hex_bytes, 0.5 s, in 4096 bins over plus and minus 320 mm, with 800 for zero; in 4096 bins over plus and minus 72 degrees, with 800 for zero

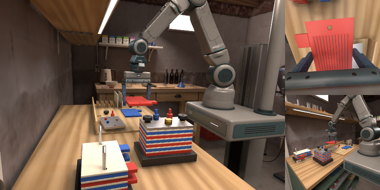R -23 156 796, -1 100 0, -96 -1 -29, 99. Base. Camera 1180, 1 17 99, 100 -4 0

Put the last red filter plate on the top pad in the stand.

B3194573C80080080038E800800800
